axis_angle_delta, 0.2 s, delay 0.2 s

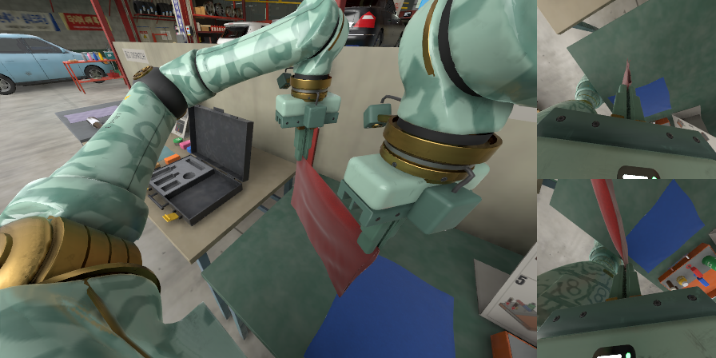R 330 39 355, -1 -1 -100, 81 -58 0, 3. L 456 224 359, 0 0 -100, 81 -59 0, 3. Base. Head 40 38. Camera 142 56 560, 60 51 -62, 64 -77 0

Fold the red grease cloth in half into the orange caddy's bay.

right position: 0.0 0.0 0.0; gripper: 0.4
left position: 0.1 0.0 -0.1; rotation: -0.02 0.06 -1.00 0.5; gripper: 0.4
base: 0.0 -0.1 -0.2
